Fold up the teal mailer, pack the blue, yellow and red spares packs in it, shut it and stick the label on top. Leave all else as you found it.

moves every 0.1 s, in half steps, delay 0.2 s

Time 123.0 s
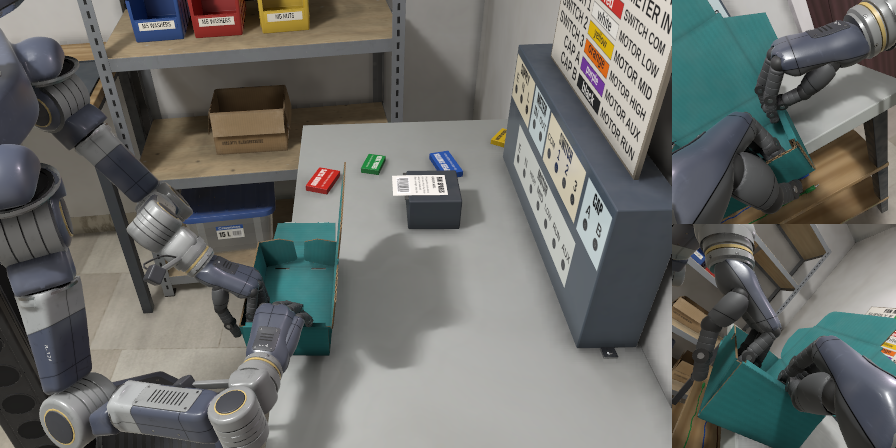C538 R468688426519569570511428568000t512566613i521552624m502553625r487557623l471556611e392697394 L453695432516596477402518507004t516472623i520453624m505453626r487450621l472450609e399689512

Rt500453513m501513501r500513500l501515499
Rt501445516i500513501m500509500r501506498l501510499
Rt502438518i499505500m501505500r501502499l501505499
Rt503434518
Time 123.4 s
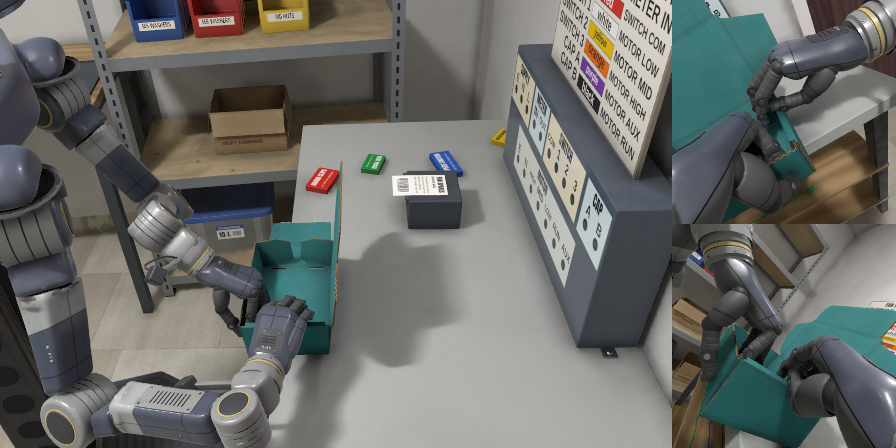C538 R468689427516570570514428568000t515568605i521571626m503569625r487573622l472573610e392697393 L453695432516596477402518507001t516471623i520454624m504454625r487450621l472450609e399689512

Rt504432518
R499540506t506433518
Rt507435517
Rt508433516
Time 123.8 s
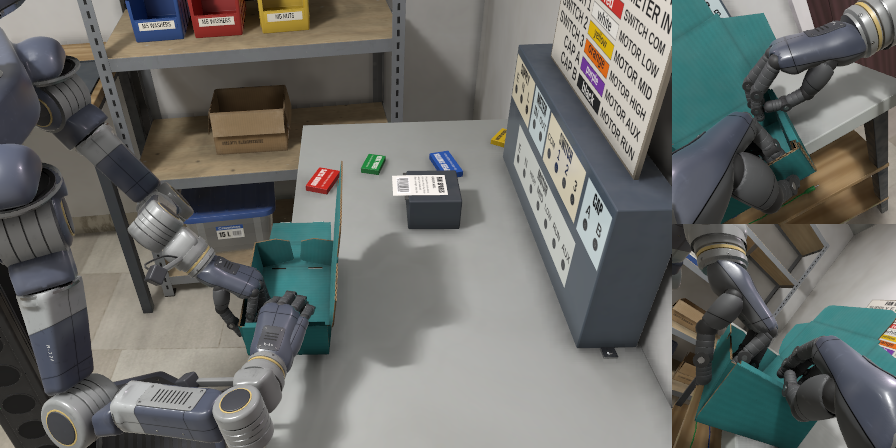C538 R469688427515570570515429569000t517563607i521572625m504572625r487573621l473575609e393697392 L453695432516596477402518507001t516471623i520454624m504454625r487450621l472450609e399689512

Rt509433516
Rt508433515
R500500500500500500500t506434515i500497500m500497500r500497500l500496500 L500500500500500500500
Rt505433515
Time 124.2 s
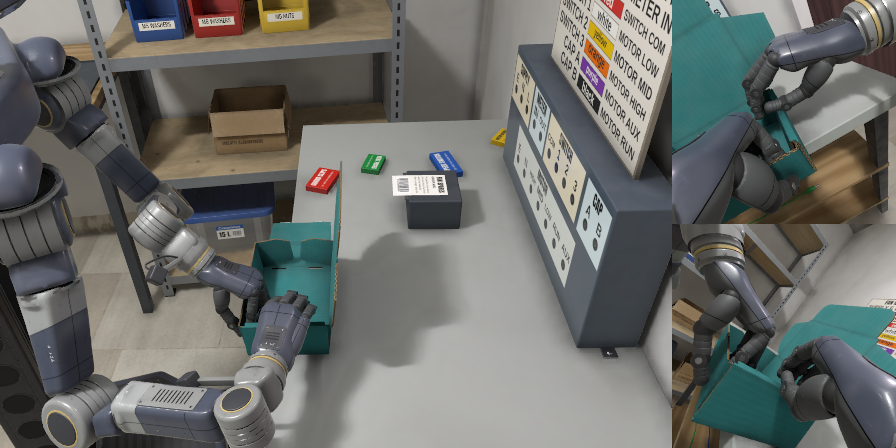C538 R469688426515570569515429569000t520562609i521572625m504572625r487573621l473575609e393696392 L453696432516596477402518507001t516471623i520455624m504455625r487450621l472450609e399689512

Rt503437508 Lt500498499
Rt501441506 Lt500497499i500503499m500501500
Rt501442505
R499528504t499443504
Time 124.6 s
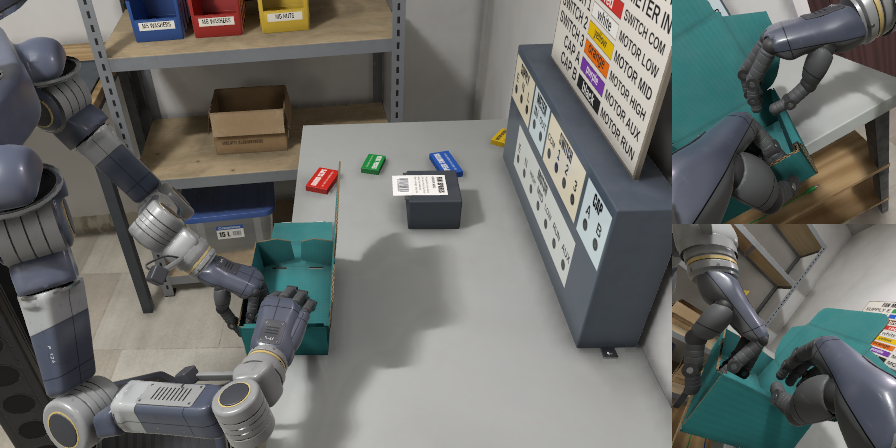C538 R470684426516570570515428568009t523546619i521569625m504569625r487570621l473572609e394696391 L453696432516596478402518507000t516471623i520457623m504456624r487450621l472450609e399689512

R500520510t499444503 Li500504498
R503510518t498444503 Lm500501499
R504504522t497447502
R504502520t496453501
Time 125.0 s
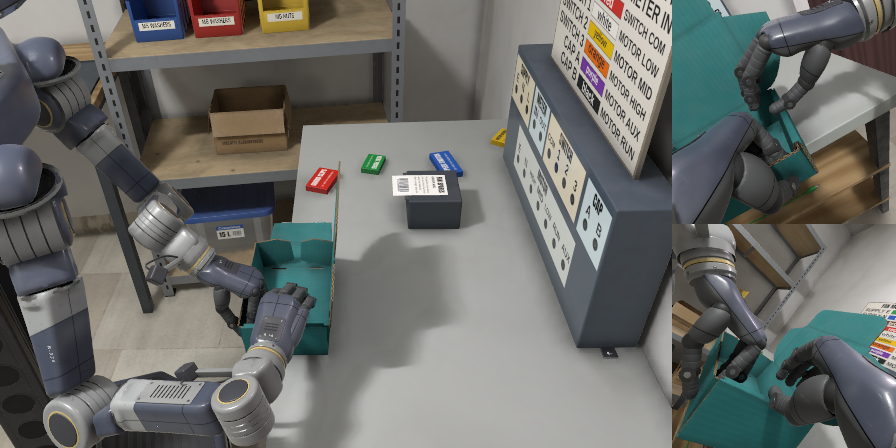C538 R470682427516570570515428568017t523537622i521569625m504569625r487570621l473572609e395696391 L453696433516596478402518506000t516471623i521456623m504456624r487450621l472450609e399689512

R502500514t495459500
R501498506496500501500t494465499
R500504498486498502500t494472498
R497508494476496504500t494480497e509482472
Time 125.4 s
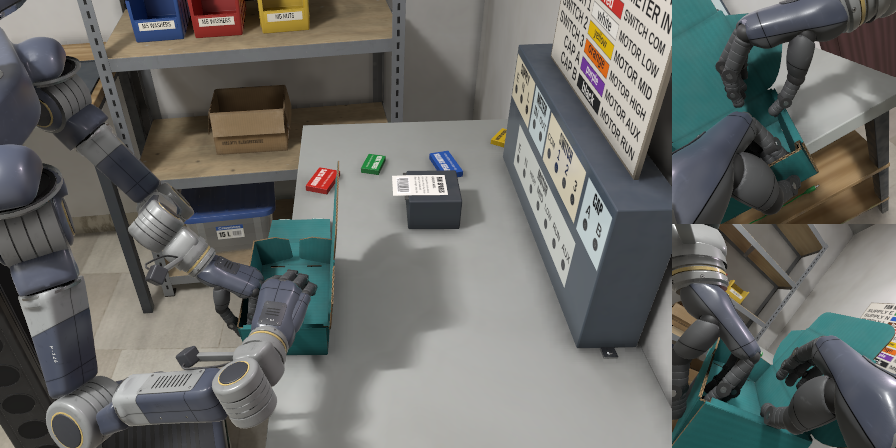C538 R470679430515572568516430570040t520515626i521569625m504569625r487570621l473572609e396695390 L453695432516596477402518507000t517471622i521456623m504456624r487450621l472450609e400689512

R495506495472496505500t494492498
R496504491470498505500t493496499 Li499503499
R496504491468496504500t493499499
R494504491468496504500t494501499
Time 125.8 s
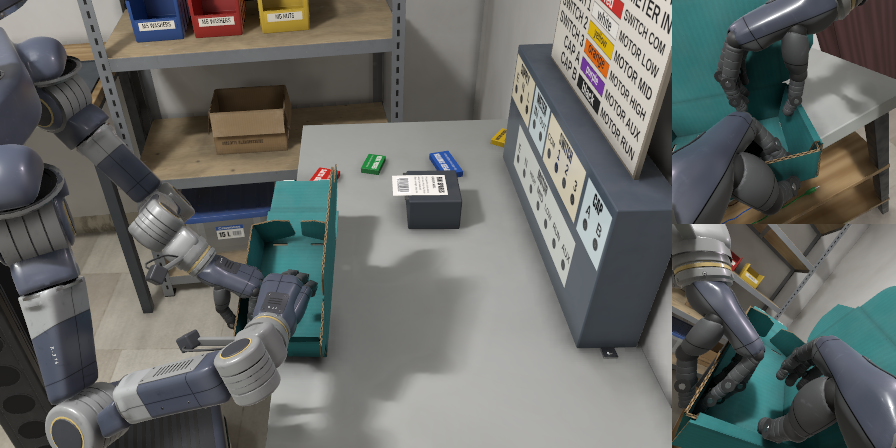C538 R469680429510584553516446583046t517509625i521569625m504569625r487570621l473572609e399691384 L453695432516596478402518507001t516472623i521457623m504456624r487449621l472450609e400688512

R495504493469496506500t496502499 Li500502499
R495504493469496506500t497502500
R495502493468496504500t498502500
R495502495472496503500t499501500 Lt500496499i499500500
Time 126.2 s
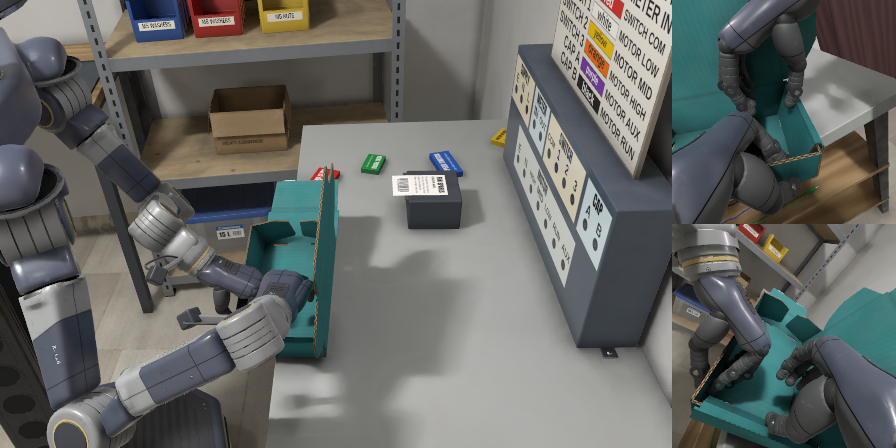C538 R468681427505594533515467593037t513518624i521569625m504569625r487570621l473572609e404686378 L453695432516596478402518507001t516473623i521458622m504456624r487450621l472450609e400689512

R496502499484498503500t500501500
Lt500499500i500498501
Rt501500501 Lt501500500i501498501m500501500
Rt502500501
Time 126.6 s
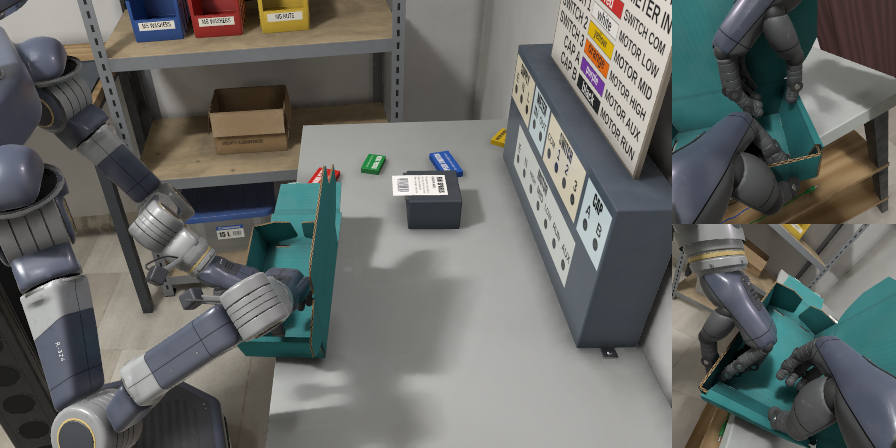C538 R468682425502598520515480597032t512522624i521569625m504569625r487570621l473572609e407682375 L453696432516596478402517507001t516473623i520458623m504456624r487450621l472450609e399689512

R498500500t502500501 Lt500499500
Rt502500500 Lm500500499
R499498506t502500500
R500498510t501500500
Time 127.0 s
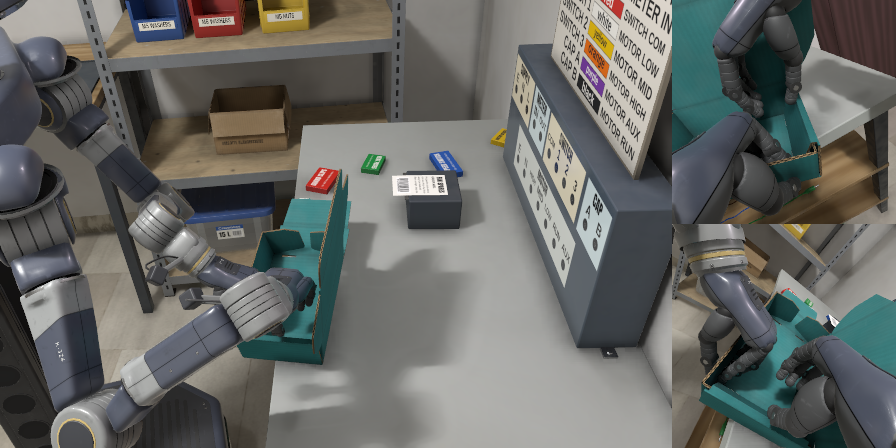C538 R468682425502598520514480597031t514524625i521569625m504569625r487570621l473572609e407682375 L453696432515596477402517507003t516474623i521456623m504456625r487450621l472450609e399689512

R501498514t500501500 Lt499500500i500502499m500501500
R501498516t500501500e508494497
R501498518 L498500500
R501498516 Lt500499500
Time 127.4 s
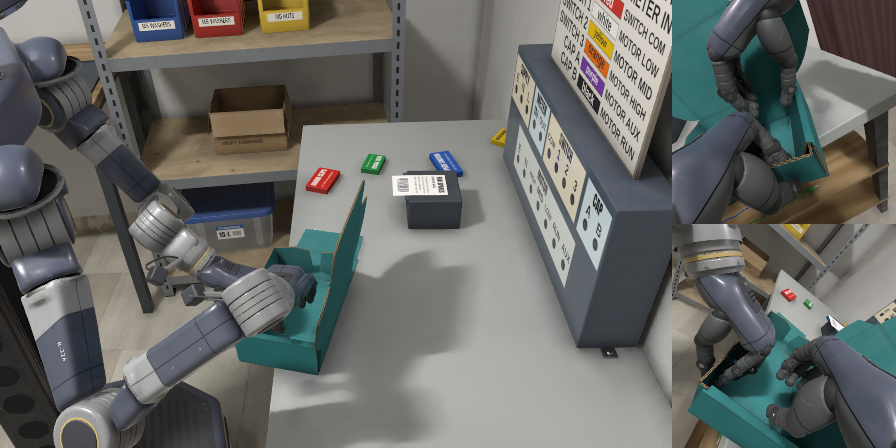C538 R469682428502598520514480597030t515524624i521569625m504569625r487570621l473572609e408682375 L453696432516596477402517507003t516475623i521458623m504456624r487450621l472450609e399689512

R501496516
R501496514
R500492512
R499488506
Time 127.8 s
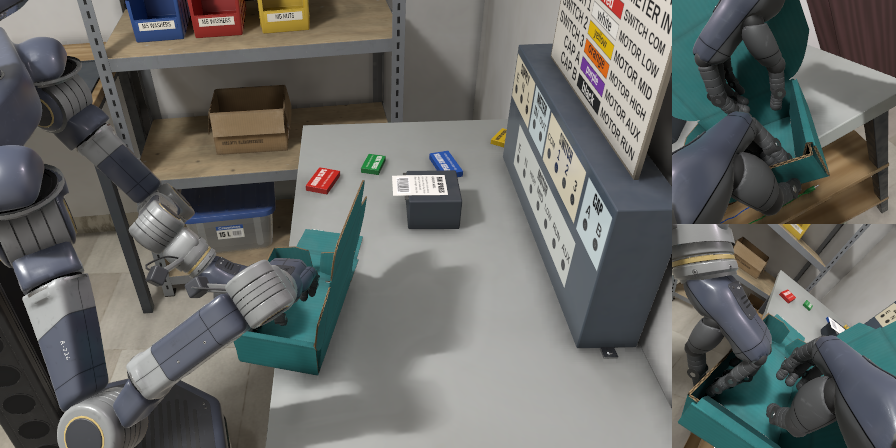C538 R469681431502598520514480597030t515524624i521569625m504569625r487570621l473572609e410681376 L453696432516596477402517507003t515475624i521458622m504456624r487450621l472450609e399689512

R496480501
R493478493
R491484485
R490490477
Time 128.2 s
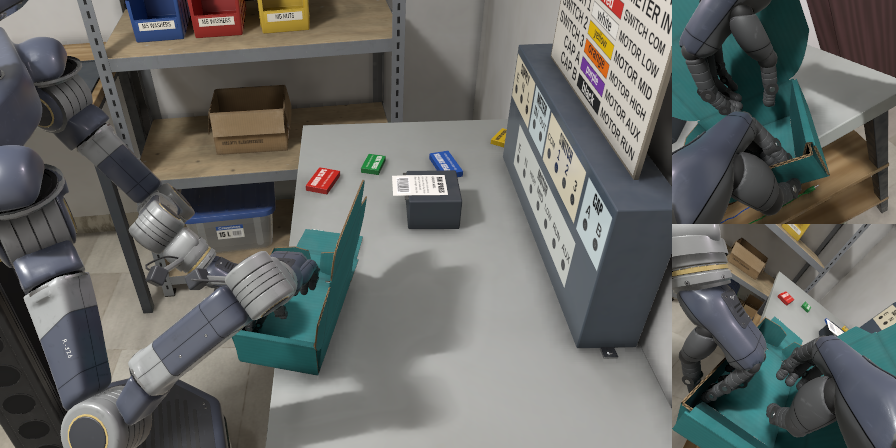C538 R469678431502598520514480597030t515524624i521569625m504569625r487570621l473572609e411680375 L453696432516596477402517507003t515475624i521458622m504456624r487450621l472450609e399689512

R491494475
R493498481
R494500491
hold
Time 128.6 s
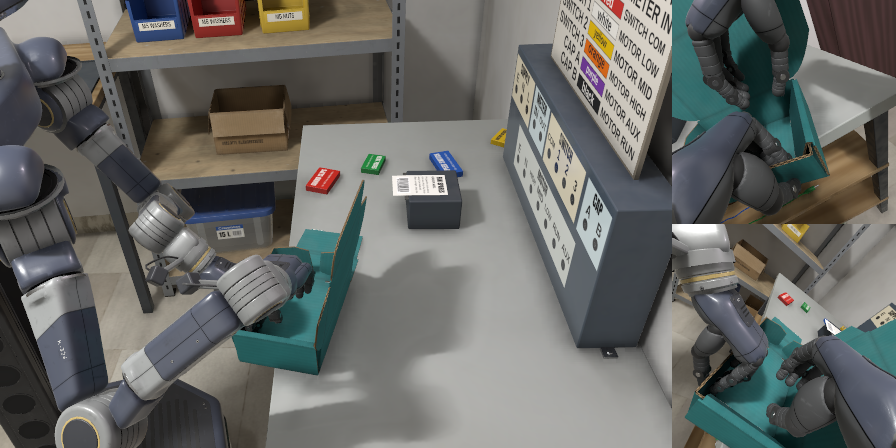C538 R468676426502598520514479597030t515524624i521569625m504569625r487570621l473572609e410680373 L453696432516596478402517507003t515475624i521458622m504456624r487450621l472450609e399689512

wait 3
R498498502
hold
R496498503
hold
hold
R499498486500514498500t500498500i500501500m500502500r500502500l500502500
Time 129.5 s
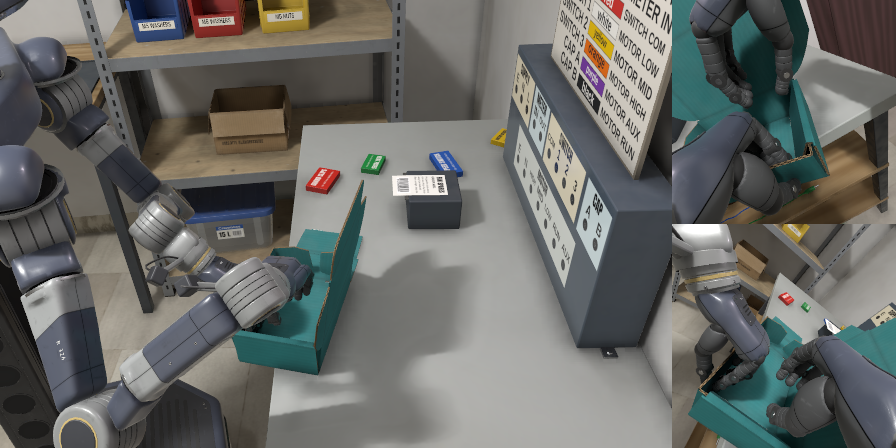C538 R467676426502598520514479597030t515524624i521569625m504569625r487570621l473572609e409680373 L453696432515596477402517507003t515475624i521458622m504456624r487450621l472450609e399689512

R503498471500526498500t500494500i500506500m500506500r500506500l500506500
R503498469500528498500
R501504473500524498500
R499524486500514500500e473516507
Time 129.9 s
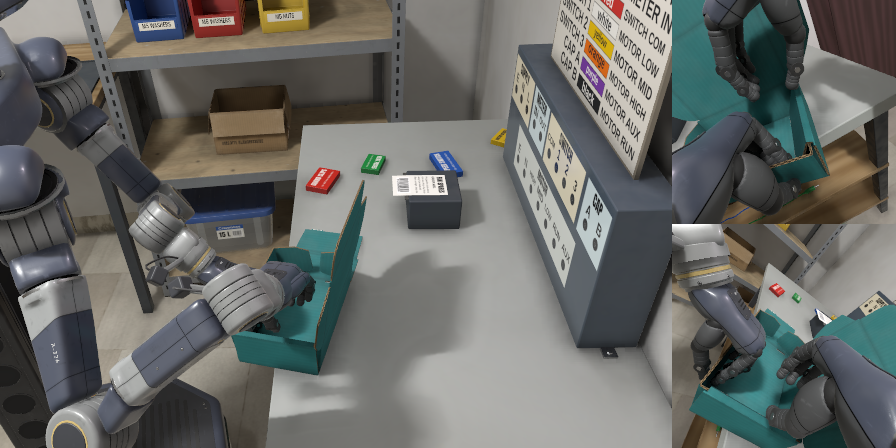C538 R468676421506598520528479594039t515520625i521574625m504574625r487575621l473577609e405682373 L453696432516596478402517507003t516475624i521458622m504456624r487450621l472450609e399689512

R497546496e472522515
R498558500e472528525
R498562502e473528529
R499560504498500500500
